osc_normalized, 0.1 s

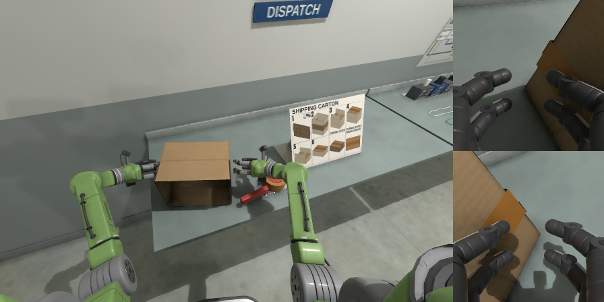R 616 -102 88, 62 61 -49, 46 -79 -41, 36, tips 19 -27 147, 18 26 147, -18 26 146, -18 -26 147. L 632 261 88, 63 -62 -47, -52 -79 34, 35, tips 18 25 146, 18 -26 147, -18 -26 147, -18 26 147. Base. Camera 115 -5 696, 69 -5 -72, -7 -100 0

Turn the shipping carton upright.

[-0.004, 0.009, 0.004, -0.005, -0.111, -0.006, 0.42, 0.000, 0.000, 0.000, 0.000, 0.000, 0.000, 0.000, 0.000, 0.000, 0.000, 0.000, 0.000, -0.003, -0.008, 0.004, -0.008, -0.107, 0.000, 0.43, 0.000, 0.000, 0.000, 0.000, 0.000, 0.000, 0.000, 0.000, 0.000, 0.000, 0.000, 0.000, 0.000, 0.000, 0.000]
